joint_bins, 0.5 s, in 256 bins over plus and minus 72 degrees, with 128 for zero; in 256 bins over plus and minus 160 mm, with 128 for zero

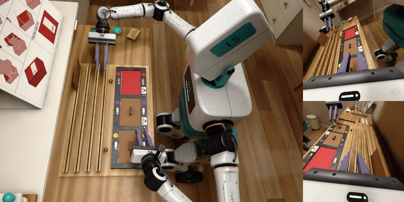R joints 86 55 -81 75 -39 75 -78, 535 -182 115, 2 85 -53, 100 2 6, 26. L joints 113 90 -114 133 -45 47 -74, 340 144 101, 14 -85 -51, -97 -1 -25, 26. Torso joints 215. Base. Camera 400 493 1018, -10 -48 -87, -99 3 10

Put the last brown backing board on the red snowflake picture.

135 84 130 61 125 148 115 52 128 128 128 128 128 128 128 51 128 128 128 128
